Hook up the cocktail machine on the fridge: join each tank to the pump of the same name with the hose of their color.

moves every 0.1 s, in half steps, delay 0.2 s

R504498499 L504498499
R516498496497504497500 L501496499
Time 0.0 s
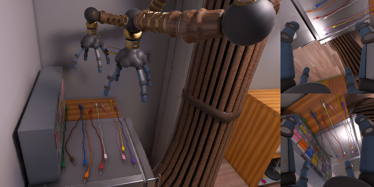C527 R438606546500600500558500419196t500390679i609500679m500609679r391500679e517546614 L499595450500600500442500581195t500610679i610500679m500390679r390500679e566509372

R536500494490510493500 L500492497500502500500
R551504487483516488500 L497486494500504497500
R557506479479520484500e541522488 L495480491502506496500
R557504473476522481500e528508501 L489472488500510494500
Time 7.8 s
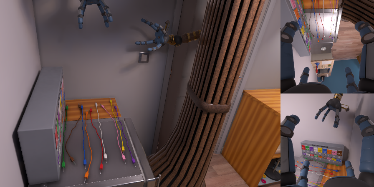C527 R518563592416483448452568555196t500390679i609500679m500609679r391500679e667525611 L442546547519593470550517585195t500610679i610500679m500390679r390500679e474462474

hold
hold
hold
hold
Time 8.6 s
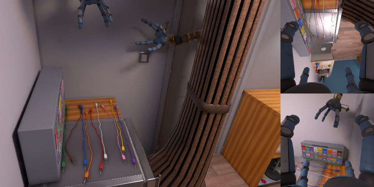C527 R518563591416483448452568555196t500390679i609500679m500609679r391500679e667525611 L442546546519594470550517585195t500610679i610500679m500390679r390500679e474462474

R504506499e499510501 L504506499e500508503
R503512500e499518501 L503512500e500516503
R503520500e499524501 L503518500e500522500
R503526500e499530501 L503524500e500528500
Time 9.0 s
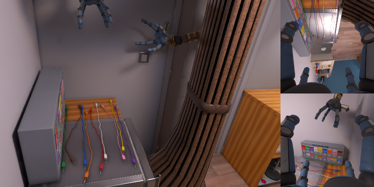C527 R518564590416483448452568555196t500390679i609500679m500609679r391500679e667526611 L442547545519594470550517585195t500610679i610500679m500390679r390500679e474463474

R501532499e499536501 L503532497e499534501
R503536497e499540501 L503536497e500540503
R503542497e497544500 L503542497e500544503
R503548497e494548500 L504548499e500546503
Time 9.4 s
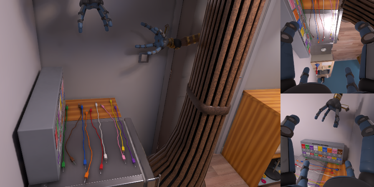C527 R518570591416483448452568555196t500390679i609500679m500609679r391500679e667532611 L442553545519594470550517585195t500610679i610500679m500390679r390500679e474469474

R501548499e496546501 L504548499e500546503
R503540500e499542501 L503540500e500542503
R503538500e499542501 L503538500e500540500
R504538499e499542501 L504538499e500540500
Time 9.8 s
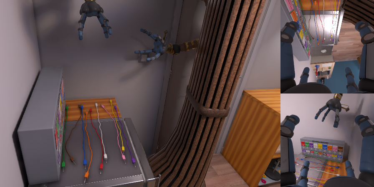C527 R518579590416483448452568555196t500390679i609500679m500609679r391500679e666541611 L442562545519594470550517585195t500610679i610500679m500390679r390500679e474479474

R503538497e499542501 L503538497e500540500
R503538497e499542501 L503538497e500542500
R501540499e499544501 L503540497e499542501
R501542499e499544501 L501540499e500542503
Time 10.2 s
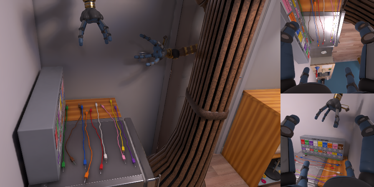C527 R518588591416483448452568555196t500390679i609500679m500609679r391500679e666550610 L442571545519594470550517585195t500610679i610500679m500390679r390500679e474488474

R503540500e499542501 L503538500e500542503
R503536500e499540501 L504536499e500540500
R504536499e499540501 L504536499e500538500
R503540497e499542501 L503538497e500540503
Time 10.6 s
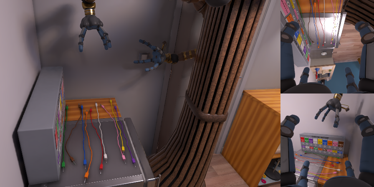C527 R518599590416483448452568555196t500390679i609500679m500609679r391500679e666560610 L442581545519594470550517585195t500610679i610500679m500390679r390500679e474497474

R503540497e499542501 L501538499e500542503
R501538499e499542501 L501538499e500542503
R501536499e499542501 L504538499e500540500
R503536500e499542501 L504536499e500540500
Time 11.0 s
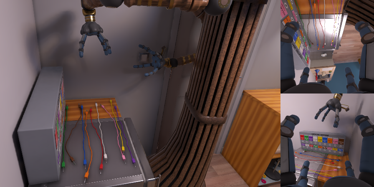C527 R518607590416483448452568555196t500390679i609500679m500609679r391500679e666568610 L442589545519594470550517585195t500610679i610500679m500390679r390500679e474506474

R504540499e499542501 L501538499e499542501
R503540497e499542501 L501540499e500542503
R501538499e499542501 L504538499e499540501
R501536499e499542501 L504536499e500540500
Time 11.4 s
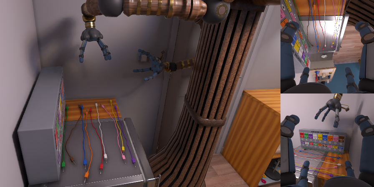C527 R518617590416483448452568555196t500390679i609500679m500609679r391500679e666577610 L442599545519594470550517585195t500610679i610500679m500390679r390500679e474515474

R503540500e499542501 L503540497e500542500
R503540500e499542501 L501540499e500542503
R501540499e499542501 L501540499e500542503
R503538497e499542501 L503536500e500540500
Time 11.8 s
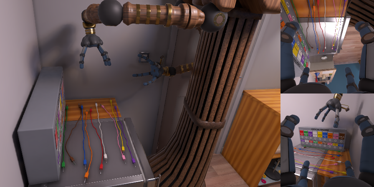C527 R518626590416483448452568555196t500390679i609500679m500609679r391500679e666586610 L442608545519594470550517585195t500610679i610500679m500390679r390500679e474524474

R503538497e499542501 L504538499e500540500
R503540500e499542501 L503538497e500540500
R503540500e499542501 L501538499e500542500
R501538499e499542501 L501538499e500542503
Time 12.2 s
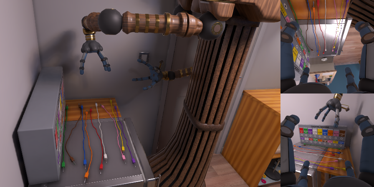C527 R518635590416483448452568555196t500390679i609500679m500609679r391500679e666595611 L442617545519594470550517585195t500610679i610500679m500390679r390500679e474533474

R501536499e499540501 L504538499e499540501
R501538499e499540501 L504538499e500538500
R504536499e500540500 L501536499e500538500
R504540499e500542500 L501538499e500542503
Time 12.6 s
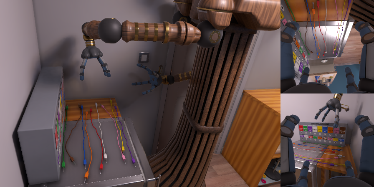C527 R518643590416483448452568555196t500390679i609500679m500609679r391500679e666604611 L442626545519594470550517585195t500610679i610500679m500390679r390500679e474542474

R501540499e499544501 L501540499e500544503
R501540499e499544501 L503540500e500544500
R501540499e499544501 L503538500e500542500
R501536499e500542503 L503534497e500540500
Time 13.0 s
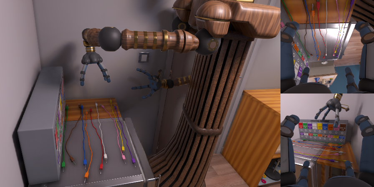C527 R518652590416483448452568555196t500390679i609500679m500609679r391500679e666613610 L442635545519594470550517585195t500610679i610500679m500390679r390500679e474551474

R501528499e503538503 L503528497e500536500
R503522500e503528503 L501522499e500528500
R504516499e500520503 L501516499e500520503
R504512499 L501510499
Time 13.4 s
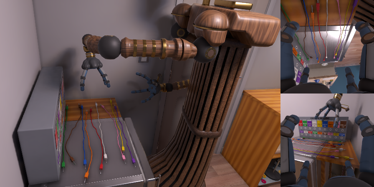C527 R518660590416483448452568555196t500390679i609500679m500609679r391500679e667622611 L442642545519594470550517585195t500610679i610500679m500390679r390500679e474560474

hold
hold
R501500499 L504500499
hold
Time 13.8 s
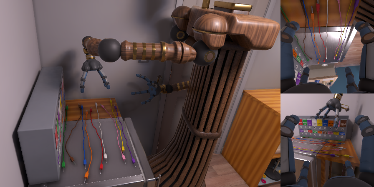C527 R518663590416483448452568555196t500390679i609500679m500609679r391500679e667625611 L442645545519594470550517585195t500610679i610500679m500390679r390500679e474562474

hold
L492512497500488500500
L480526494500478500500
L466544491500486500500
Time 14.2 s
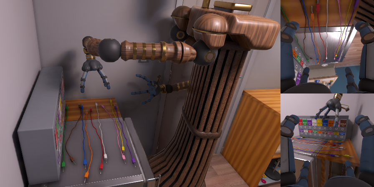C527 R518663590416483448452568555196t500390679i609500679m500609679r391500679e667625611 L442646545519594470550517585195t500610679i610500679m500390679r390500679e474562474

L455558490500496500500
L449570490
L446578490
L445582489
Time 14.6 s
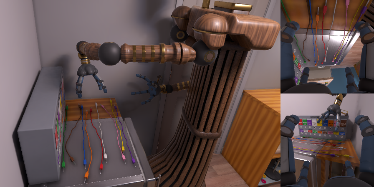C527 R518663590416483448452568555196t500390679i609500679m500609679r391500679e667625611 L434655544523593472541517590195t500610679i610500679m500390679r390500679e474568478

L447582487
L455580490
L463574493
L479558495
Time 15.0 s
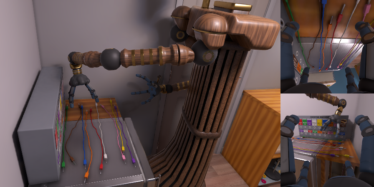C527 R518663590416483448452568555196t500390679i609500679m500609679r391500679e667625611 L422673541524593472541516590195t500610679i610500679m500390679r390500679e475578489

L493542498
L499524499
L504512499
L514502500
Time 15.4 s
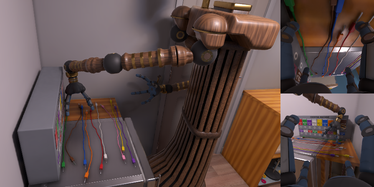C527 R518663591416483448452568555196t500390679i609500679m500609679r391500679e667625611 L416686540523593472541516590195t500610679i610500679m500390679r390500679e477586498

L528500504
L538500505
L544498505
L546498508
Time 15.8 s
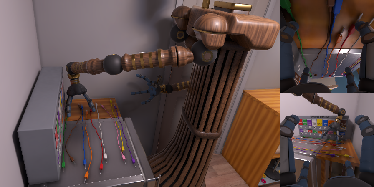C527 R518663591416483448452568555196t500390679i609500679m500609679r391500679e667625611 L418688541522593472541517590195t500610679i611500679m500390679r390500679e477586495

L545500507i499501501
L539500507
L530496502
L520484495i498501500
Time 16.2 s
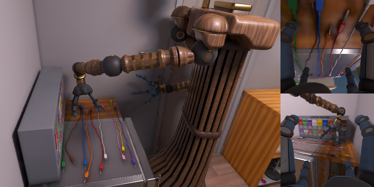C527 R518663590416483448452568555196t500390679i609500679m500609679r391500679e667625611 L429688543522594472541517590195t500610679i611500679m500390679r390500679e476586488

L512468483
L514456459503500500500
L523452434507504502500i501499500
L529458412513508505500e512452379
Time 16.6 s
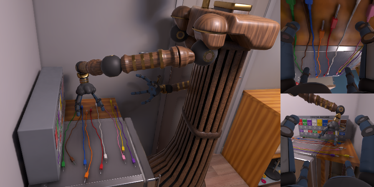C527 R518663591416483448452568555196t500390679i609500679m500609679r391500679e667625611 L433685542522594472541517590195t500610679i609501679m500390679r390500679e476583482

L534466399518512505500e529452356
L534472393524514505500e546468348
L533478392524514505500
L533484392524514505500
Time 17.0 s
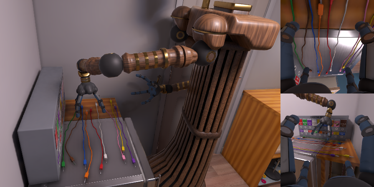C527 R518663590416483448452568555196t500390679i609500679m500609679r391500679e667625611 L438676525517596480546511588195t500610679i610500679m500390679r390500679e479574456

L531486393525516503500
L530488392527516502500
L528492393527514502500
L525496393524514502500
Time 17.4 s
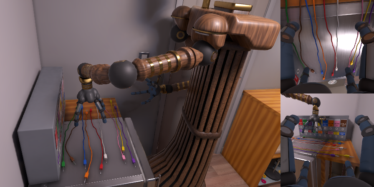C527 R518663590416483448452568555196t500390679i609500679m500609679r391500679e667625611 L445672501511599497556497583195t500610679i610500679m500390679r390500679e496570423

L521498394524514502500e600522419
L512500403520510501500e582522441
L505504415513506499500e560518462
L496506440504504499500
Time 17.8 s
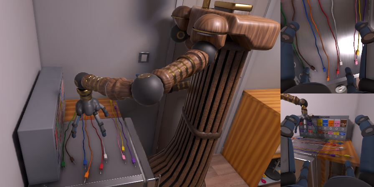C527 R518663590416483448452568555196t500390679i609500679m500609679r391500679e667625611 L450671477509598516566482573195t500610679i610500679m500390679r390500679e519573400

L490508466
L490502487
hold
hold
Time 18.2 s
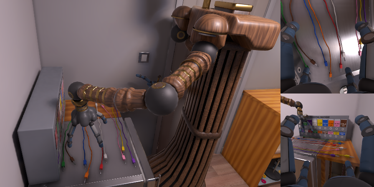C527 R518663590416483448452568555196t500390679i609500679m500609679r391500679e667625611 L449673463510597521568478570195t500610679i610500679m500390679r390500679e527576395

L504498502
hold
hold
L500498506
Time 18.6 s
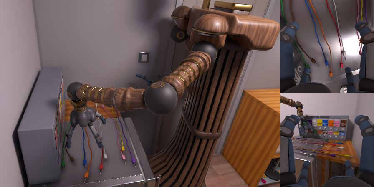C527 R518663590416483448452568555196t500390679i609500679m500609679r391500679e667625611 L449673463510597521568478570195t500610679i610500679m500390679r390500679e527576395

L498498507
L500498506
hold
L503498503
